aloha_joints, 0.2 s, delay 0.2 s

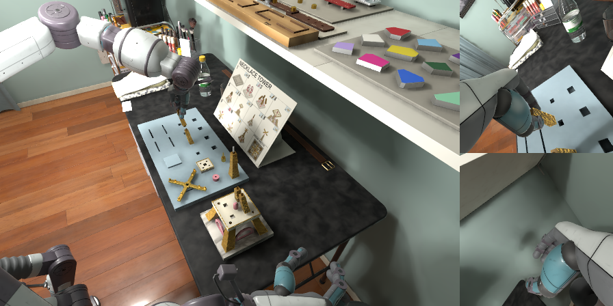R joints 39 20 46 121 33 -65 66, 649 -641 996, 90 31 -30, 32 -95 0, 45, tips 21 26 153, 30 91 154, 6 91 154. L joints 132 25 -114 84 85 -102 137, 794 163 861, -16 -3 -99, -10 -99 5, 1, tips 22 -43 153, 25 -72 155, 9 -56 78. Torso joints 363. Base. Camera 372 -719 1540, 44 57 -70, 78 -63 -2
[2.300, 0.434, -1.996, 1.465, 1.491, -1.788, 2.399, 0.01, 0.022, -0.043, 0.153, 0.025, -0.072, 0.155, 0.009, -0.056, 0.078, 0.677, 0.355, 0.795, 2.106, 0.582, -1.138, 1.156, 0.38, 0.021, 0.026, 0.153, 0.030, 0.091, 0.154, 0.006, 0.091, 0.154, 0.363, 0.000, 0.000, 0.000]

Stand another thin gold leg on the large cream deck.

[2.429, 0.418, -1.974, 1.647, 1.444, -1.759, 2.173, 0.00, 0.024, -0.061, 0.147, 0.027, -0.055, 0.148, 0.009, -0.056, 0.078, 0.681, 0.358, 0.795, 2.107, 0.581, -1.142, 1.159, 0.38, 0.022, 0.025, 0.153, 0.030, 0.091, 0.154, 0.006, 0.091, 0.154, 0.362, 0.000, 0.000, 0.000]
